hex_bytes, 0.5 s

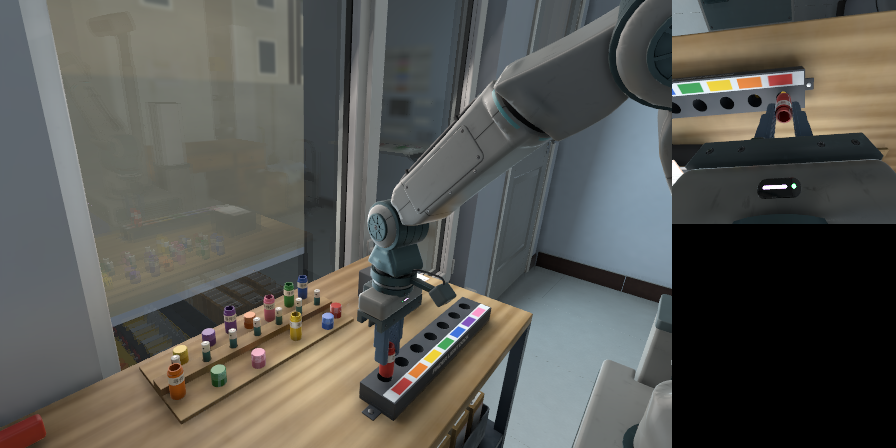R 93 397 513, 0 100 0, -68 0 -73, 22. Base. Camera 485, 1 33 94, 100 -2 0

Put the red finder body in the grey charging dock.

7D87F18A0800800800E22800800800
